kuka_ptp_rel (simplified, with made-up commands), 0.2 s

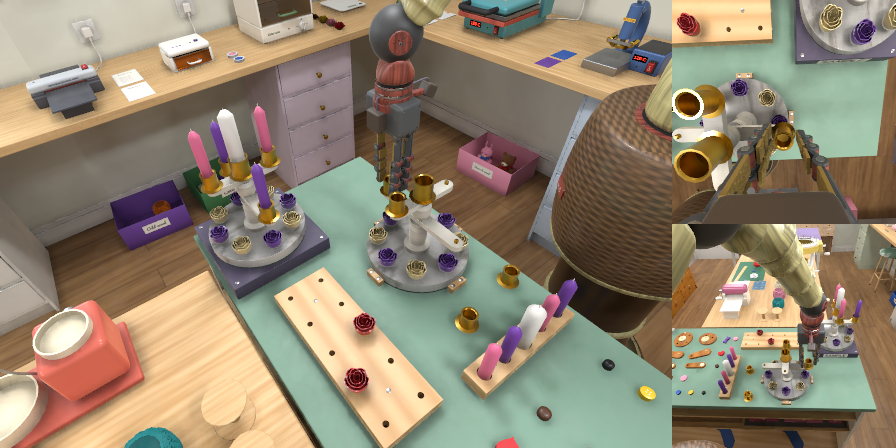R joints -19 18 34 89 0 38 -32, 571 189 148, 1 0 -100, 78 -63 1, 39. Torso joints 279. Camera 468 812 639, 25 -67 -70, -96 -28 -7

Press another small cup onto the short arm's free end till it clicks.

PTP_REL {A1 0.01, A2 -1.73, A3 -0.85, A4 0.67, A5 0.01, A6 1.92, A7 -0.01}
GRIP(53.5)
